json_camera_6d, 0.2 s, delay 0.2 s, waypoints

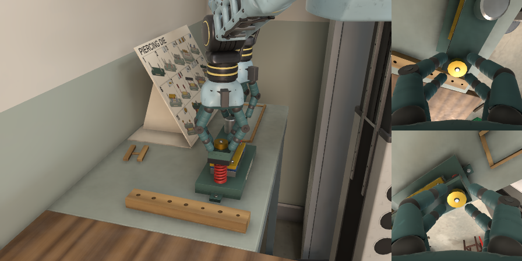R 103 -44 925, 1 91 41, 73 -28 62, 30, tips 18 -21 131, 19 25 130, -19 21 131, -19 -26 130. L 52 21 777, 1 91 41, 100 -3 6, 27, tips 19 22 131, 19 -21 131, -19 -24 132, -19 21 131. Base. Camera 1273, -1 -92 -40
{"right": {"position": [0.103, -0.044, 0.925], "rotation": [-0.680, -0.289, 0.673, 0.733, -0.284, 0.618], "gripper": 0.030, "thumb": [0.018, -0.021, 0.131], "index": [0.019, 0.025, 0.130], "middle": [-0.019, 0.021, 0.131], "ring": [-0.019, -0.026, 0.130]}, "left": {"position": [0.052, 0.021, 0.777], "rotation": [-0.067, -0.407, 0.911, 0.998, -0.033, 0.059], "gripper": 0.027, "thumb": [0.019, 0.022, 0.131], "index": [0.019, -0.021, 0.131], "middle": [-0.019, -0.024, 0.132], "ring": [-0.019, 0.021, 0.131]}, "base": [0.000, 0.000, 0.000]}

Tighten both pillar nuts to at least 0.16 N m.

{"right": {"position": [0.103, -0.045, 0.926], "rotation": [-0.676, -0.291, 0.677, 0.737, -0.281, 0.615], "gripper": 0.026, "thumb": [0.018, -0.021, 0.131], "index": [0.019, 0.021, 0.130], "middle": [-0.019, 0.021, 0.131], "ring": [-0.019, -0.022, 0.130]}, "left": {"position": [0.052, 0.021, 0.777], "rotation": [-0.067, -0.406, 0.911, 0.998, -0.032, 0.059], "gripper": 0.026, "thumb": [0.019, 0.022, 0.131], "index": [0.019, -0.021, 0.131], "middle": [-0.019, -0.022, 0.131], "ring": [-0.019, 0.022, 0.131]}, "base": [0.000, 0.000, 0.000]}
